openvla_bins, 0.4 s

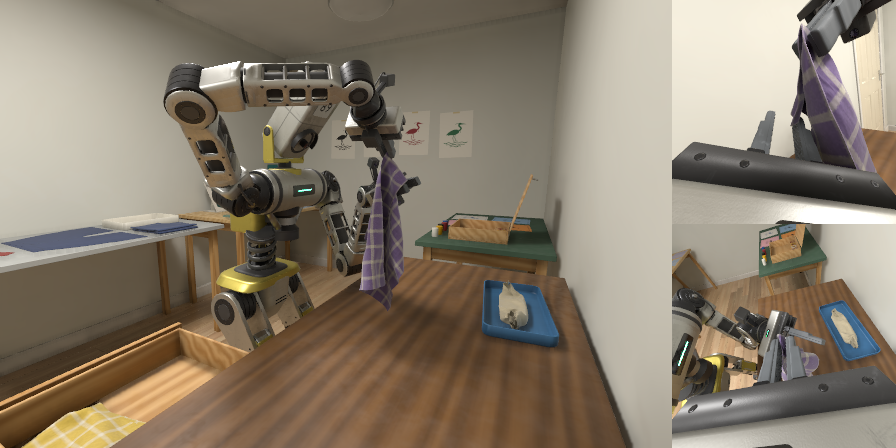R 119 -166 773, 40 41 82, 88 8 -47, 8. L 171 -90 783, 35 -4 -94, -79 52 -32, 26. Base. Camera 1203, 0 -99 -17

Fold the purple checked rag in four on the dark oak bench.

128 128 128 128 128 128 0 120 119 131 128 128 128 60 128 128 128
